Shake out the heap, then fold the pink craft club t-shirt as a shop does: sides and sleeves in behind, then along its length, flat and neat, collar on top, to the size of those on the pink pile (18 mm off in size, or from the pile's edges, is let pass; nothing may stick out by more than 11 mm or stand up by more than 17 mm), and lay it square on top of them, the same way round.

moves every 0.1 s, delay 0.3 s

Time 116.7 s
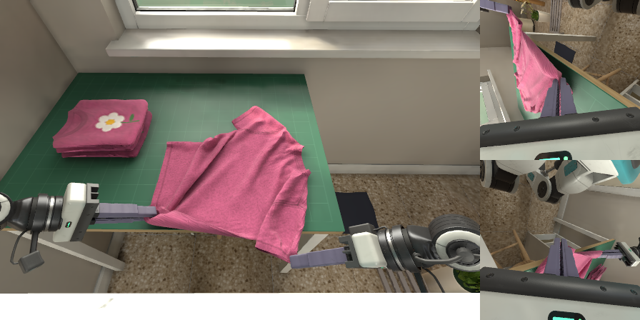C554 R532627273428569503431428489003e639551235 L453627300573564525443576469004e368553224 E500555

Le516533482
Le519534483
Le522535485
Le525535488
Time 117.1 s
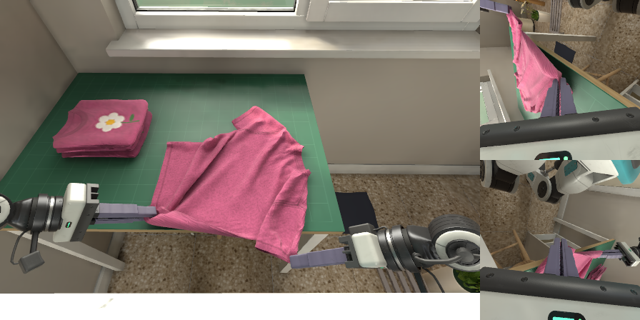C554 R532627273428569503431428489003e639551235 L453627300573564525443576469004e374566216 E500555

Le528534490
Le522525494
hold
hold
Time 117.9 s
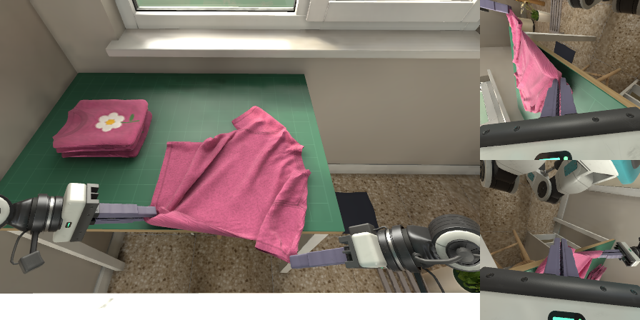C554 R532627273428569503431428489003e639551235 L453627300573564525443576469004e387584210 E500555

hold
hold
hold
hold
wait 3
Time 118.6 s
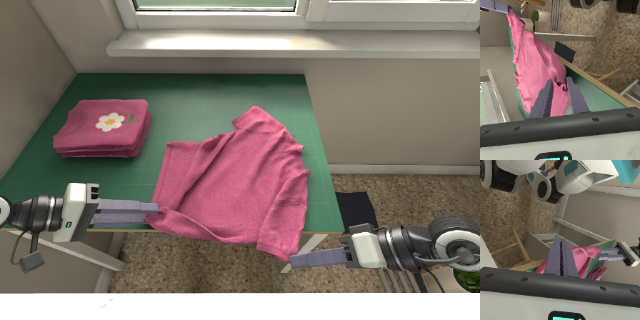C554 R532627273428569503431428489003e639551235 L453627300573564525443576469030e387584210 E500555

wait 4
L495498499
L490495498500500500505
L484491497
L479487497500500500510
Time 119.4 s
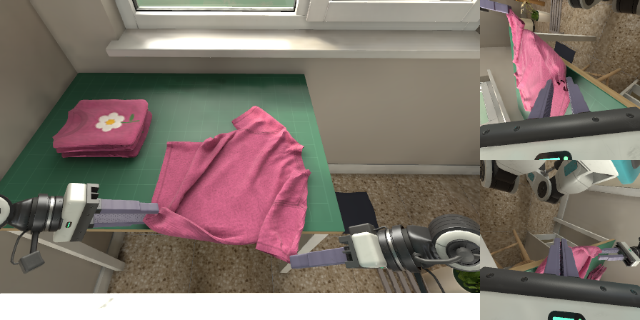C554 R532627273428569503431428489003e639551235 L452627300573564525443576469030e386584209 E500555

L479485498500500501500
L483485500500500503497
L490485506501500508500
L495486513502500513490
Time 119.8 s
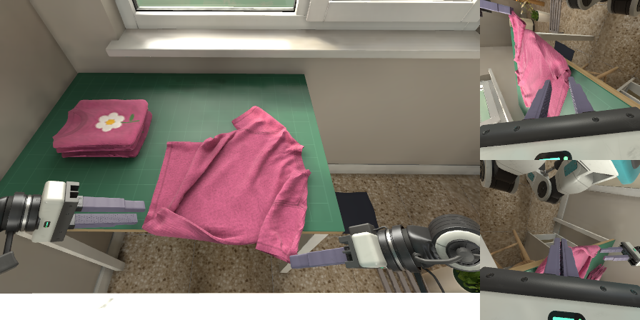C554 R532627273428569503431428489003e639551235 L444622299572564525443576469040e384580207 E500555

L498487521502500516500
L500488527501500516494
L500489531502500515500
L499491533502500515495e497496547
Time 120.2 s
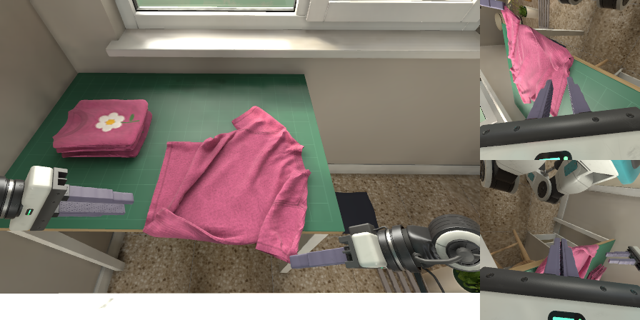C554 R532627273428569503431429489003e639551235 L441616304560575527430566471030e378574215 E500555

L499493534502500515500e508509549
L501495535502500515495e515513550
L502498534500502515500
L504500531497506513496
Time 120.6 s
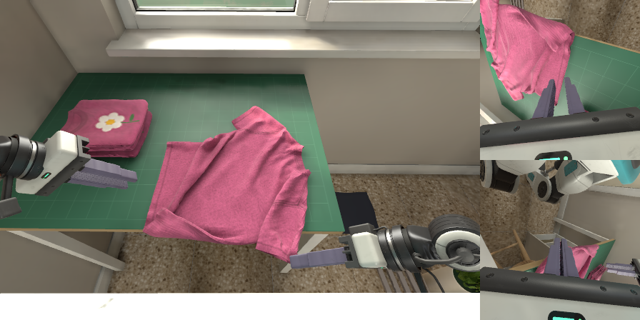C554 R532627273428569503431429489003e639551235 L441612318541587528417548472021e376571236 E500555

L506503529495509511500
L508506528494510511497
L510509529493510511500
L512511530493510511500
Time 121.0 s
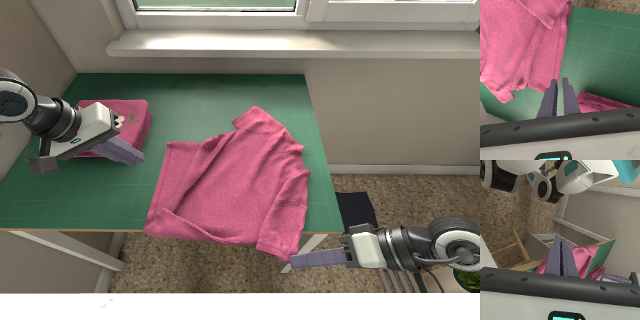C554 R532627273428569503431429489003e639551235 L442612331525594522407530478012e386575258 E500555

L512513528494510510500
L512514526494509509492
L511514523495507508500
L509512519497506507500
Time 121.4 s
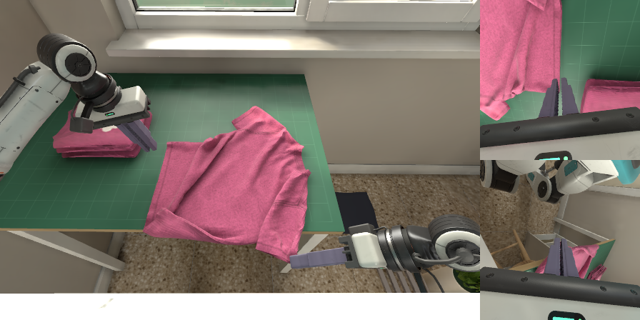C554 R532627273428569503431429489003e639551235 L447617344511599508401512490008e400573278 E500555

L506510514498504505500
L504507510499503503500
L503504505
hold
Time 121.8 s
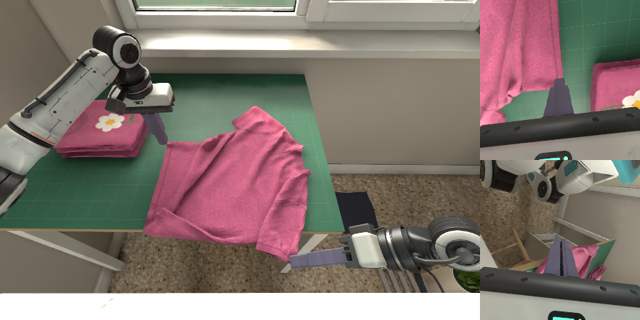C554 R532627273428569503431429489003e639551235 L451622352501600501400501499000e413570288 E500555

L500500500500500500500
hold
hold
L500506501505500500500
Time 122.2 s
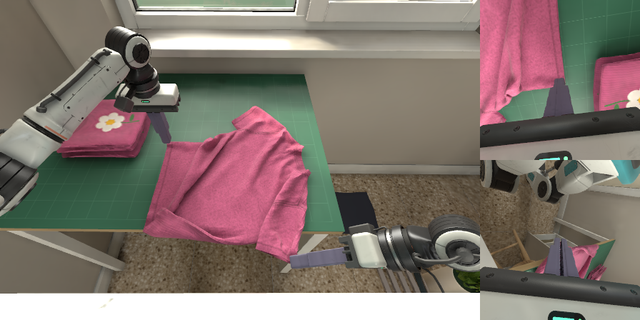C554 R532627273428569503431429489003e639551235 L451623353500600500400500501000e414569289 E500555

L500511502510500500500
L500513501511500500500
L500512501510500500500
L500507501507500500500
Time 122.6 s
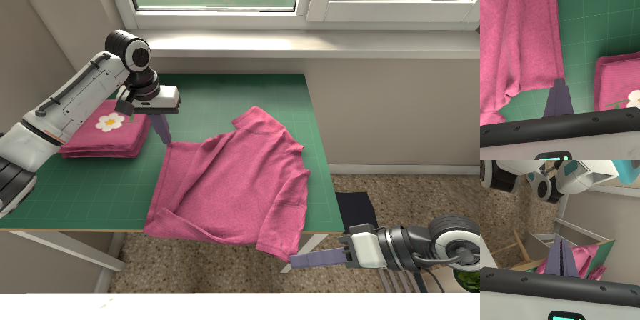C554 R532627273428569503431428489003e639551235 L451626354500600507400500501000e412572287 E500555

L500502500
hold
hold
hold
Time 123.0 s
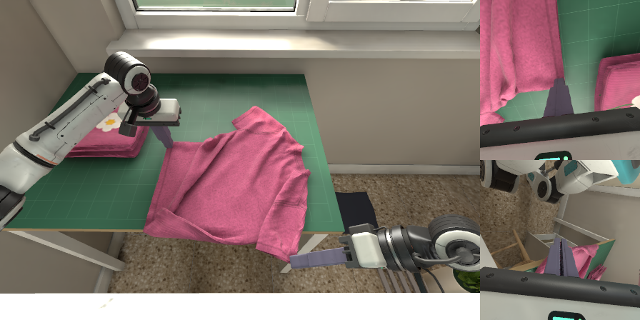C554 R532627273428569503431428489003e639551235 L452629354500598518400500501000e408575282 E500555

L500500500
L500501500
L500503500
L500504500
L500504500
L500504500
L500504500
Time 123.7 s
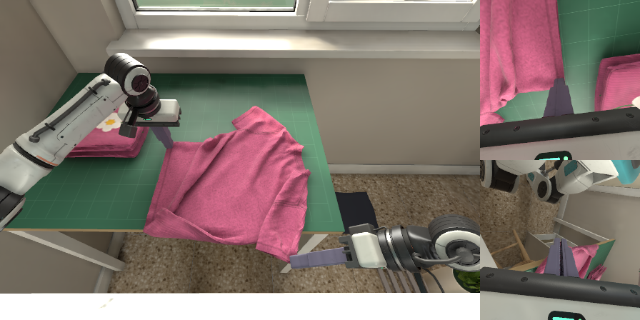C554 R532627273428569503431428489003e639551235 L451630354500598517400500501000e408576282 E500555

L500504500
L500504500
L500504500
L500504500
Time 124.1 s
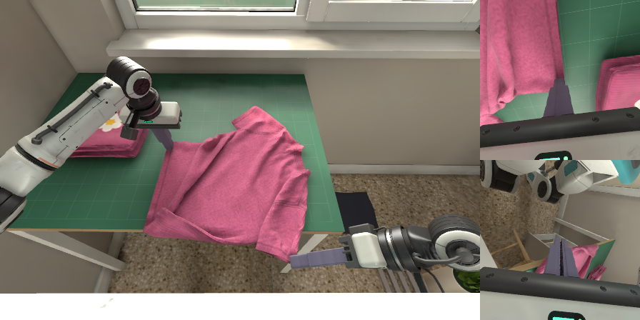C554 R532627273428569503431428489003e639551235 L451631354500598517400500501000e409576282 E500555

L500505500
L500506500
L500500500
hold
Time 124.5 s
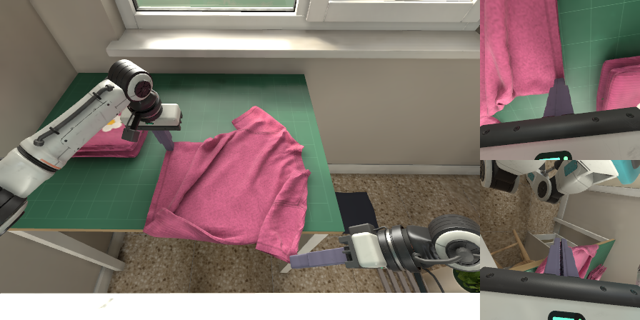C554 R532627273428569503431428489003e639551235 L451633354500598518400500501000e409577282 E500555

hold
hold
hold
hold
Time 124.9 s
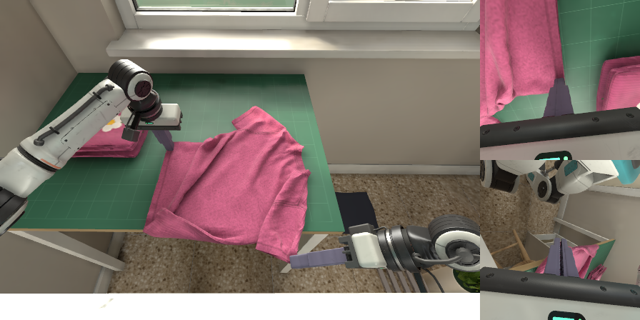C554 R532627273428569503431428489003e639551235 L451632354500598517400500501000e409576282 E500555

L500501500500500499500
L500502500
hold
L500502500499500500500
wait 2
